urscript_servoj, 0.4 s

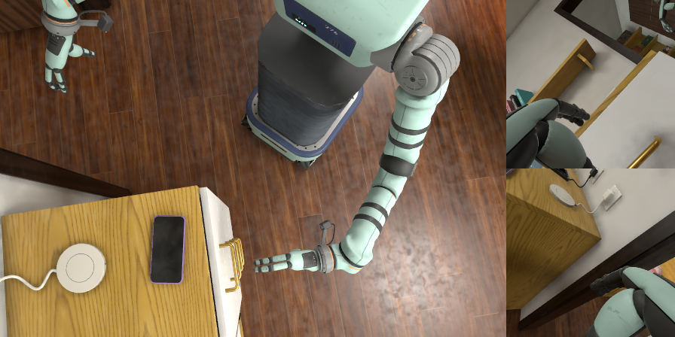R joints 59 90 -18 109 110 -97 65, 536 -363 274, 0 0 -100, 100 0 0, 81, tips 13 -10 103, 18 89 104, 3 90 105. L joints 31 26 11 92 116 -54 -53, 625 220 128, 61 -61 -50, -35 35 -87, 81, tips 13 11 103, 18 -91 103, 3 -93 104. Torso joints 151. Camera 586 145 1056, -13 -9 -99, -59 81 0
servoj([1.0233, 1.5760, -0.3089, 1.9064, 1.9138, -1.6935, 1.1428]) # right
rq_move(0) # right
set_thumb([0.013, -0.010, 0.103]) # right
set_index([0.018, 0.089, 0.104]) # right
set_middle([0.003, 0.090, 0.105]) # right
servoj([0.5434, 0.4464, 0.1888, 1.6056, 2.0160, -0.9380, -0.9172]) # left
rq_move(0) # left
set_thumb([0.013, 0.011, 0.103]) # left
set_index([0.018, -0.091, 0.103]) # left
set_middle([0.003, -0.093, 0.104]) # left
set_torso([0.151])

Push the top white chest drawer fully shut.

servoj([1.0239, 1.5753, -0.3096, 1.9047, 1.9129, -1.6942, 1.1420]) # right
servoj([0.4607, 0.5355, 0.2453, 1.7255, 2.0784, -0.9629, -0.8228]) # left
set_thumb([0.012, 0.011, 0.103]) # left
set_index([0.018, -0.089, 0.104]) # left
set_middle([0.003, -0.090, 0.105]) # left
